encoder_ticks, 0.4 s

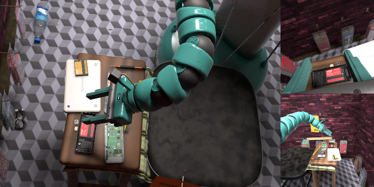R joints -14 32 -19 -1 -48 -31 -90, 797 104 654, 58 -53 -62, -67 -74 0, 62. Torso joints 280. Camera 1012 419 1455, -38 -30 -87, -78 61 13
1893,2415,1835,2039,1502,1692,1026,62,280

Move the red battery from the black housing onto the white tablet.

1896,2418,1832,2038,1507,1691,1025,62,232
